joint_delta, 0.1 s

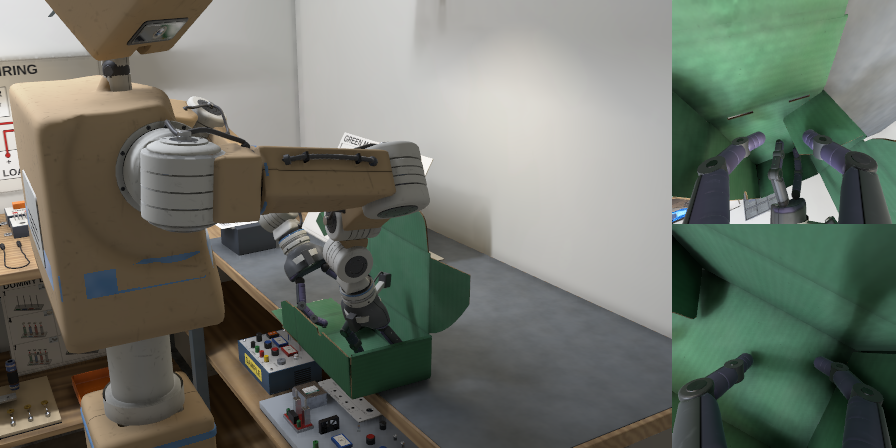R joints 85 0 -120 87 -49 -22 -120, 416 -38 19, 33 15 -93, 42 -91 0, 70, tips 0 -44 146, 0 43 146. L joints 79 39 -116 103 -19 -7 -45, 402 108 51, 23 -60 -76, 95 -3 31, 42, tips 0 30 145, 0 -29 147. Torso joints 580. Base. Camera -185 -1086 659, 42 85 -30, 89 -45 -2

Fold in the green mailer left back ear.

R492498496490510501491497t500499500i500496501 L488443514511490375548501t500501501i500499500 B500500500
